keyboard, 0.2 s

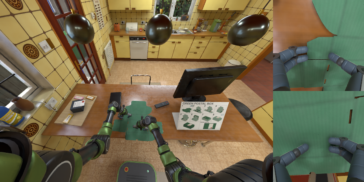R 40 924 340, -1 100 7, 100 1 -6, 45, tips 0 -32 129, 12 31 131, -12 31 130. L -121 923 459, 10 100 0, 99 -10 -6, 47, tips 0 32 129, 12 -32 131, -12 -32 131. Base. Camera 927, 0 74 68, 100 0 0

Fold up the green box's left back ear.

R> z12 L> d4 r16 s1 k1 l2 x1
